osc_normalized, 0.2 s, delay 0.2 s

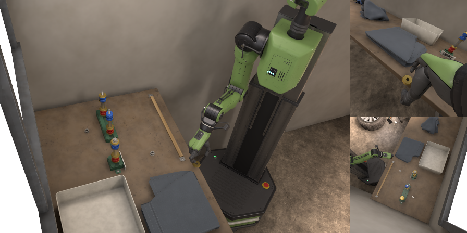R 420 -129 831, 7 27 -96, 95 -32 -2, 37, tips 16 10 115, 15 81 114, 6 44 74, -10 40 66. Base. Camera 1356 154 2109, -62 -29 -73, -53 84 11

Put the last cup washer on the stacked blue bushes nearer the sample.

[0.021, 0.000, -0.020, -0.001, -0.020, -0.001, 0.54, 0.008, 0.022, -0.039, 0.004, -0.029, -0.046, 0.000, -0.006, -0.001, 0.000, -0.006, -0.001, 0.000, 0.000, 0.000]
